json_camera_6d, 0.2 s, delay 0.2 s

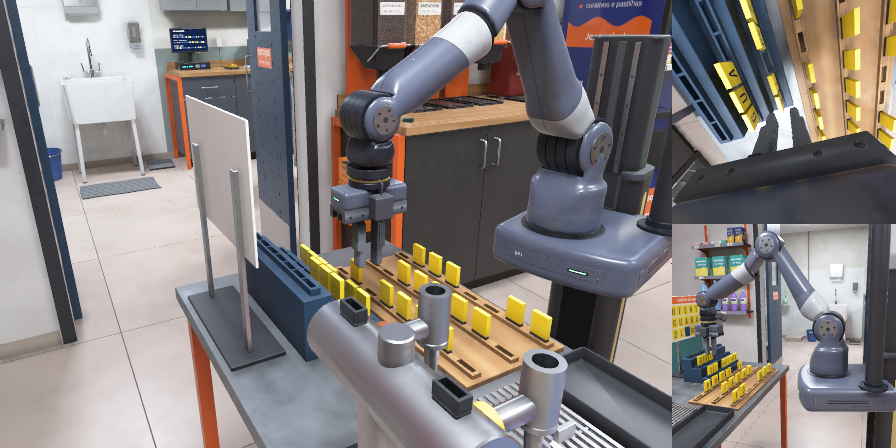R 51 53 836, 1 94 35, 88 -18 45, 20. Base. Camera 1281, -1 -94 -35
{"arm": {"position": [0.051, 0.053, 0.836], "rotation": [-0.482, -0.305, 0.821, 0.876, -0.178, 0.448], "gripper": 0.020}, "base": [0.000, 0.000, 0.000]}

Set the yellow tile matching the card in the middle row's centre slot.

{"arm": {"position": [0.122, 0.098, 0.823], "rotation": [-0.482, -0.304, 0.822, 0.876, -0.186, 0.445], "gripper": 0.020}, "base": [0.000, 0.000, 0.000]}
